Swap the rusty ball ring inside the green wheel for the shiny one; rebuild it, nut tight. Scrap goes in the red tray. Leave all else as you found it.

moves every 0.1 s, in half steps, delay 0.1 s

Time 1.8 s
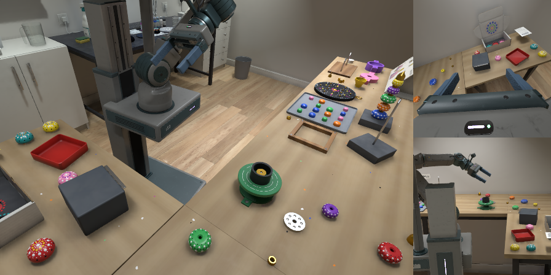C537 R477558399443554438434515574110e508527524

hold
R510498492489502486500
R526496480470508467500
R542496468455512444500e513512503
R555498460449516425500e511510502
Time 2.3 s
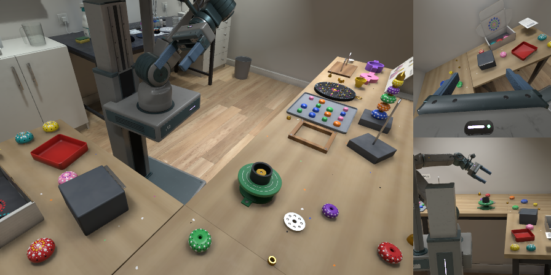C537 R480558396449554433441534573110e508528524

R560502456450518411500e502500498
R562506454455518403500e490490492
R562512456464518401500e479474486
R563518458474518399500e467460479
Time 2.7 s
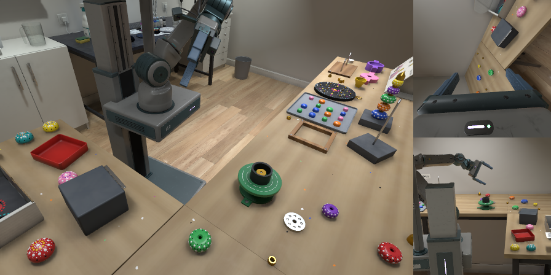C537 R493558388474554420488580558110e509528523

R564526457484518397500e452446467
R565532459494518395500e435434455
R558534465504518395500e414424441
R551532471514520395500e389418430
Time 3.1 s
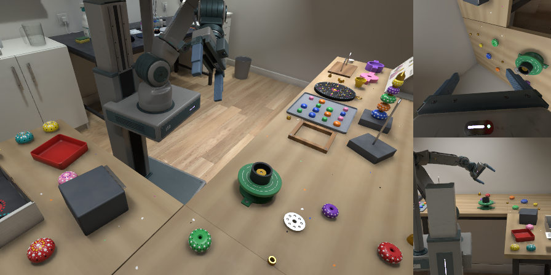C537 R506564379503556417554569548110e501519517

R544532476523520397500e371422415
R542532479531520399500e360430399
R541534481543522405500e364446390
R539536481552522409500e379466383
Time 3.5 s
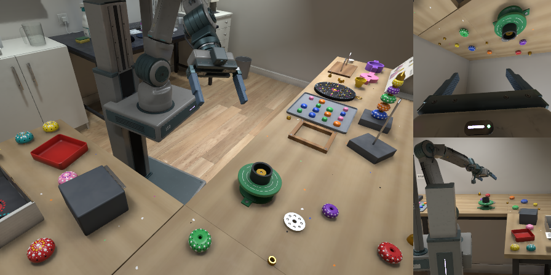C537 R515570375532558425591505542110e478504500

R539538483558524416500e390484380
R540536485565526421500
R540536485572528427500
R537536484578528434500
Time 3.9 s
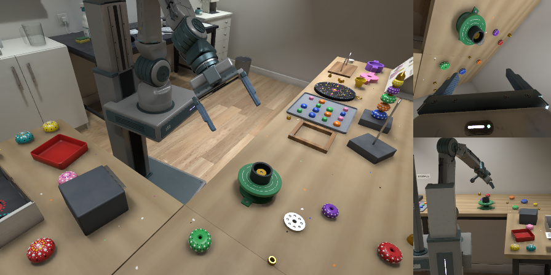C537 R523577372555561443579441512110e455499476

R538542486584530443500
R534544487589532450500
R534546487594534459500
R532546487598534469500
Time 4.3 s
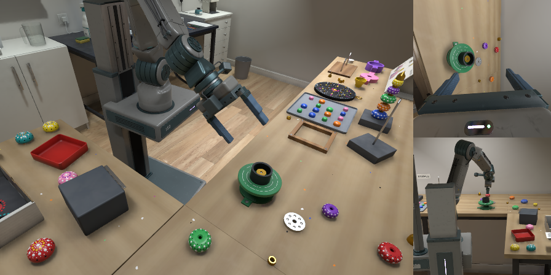C537 R530586369569565469549426454110e446504454

R532548489598536479500
R530550487600536489500
R527546490589534497500
R521538491574528502500
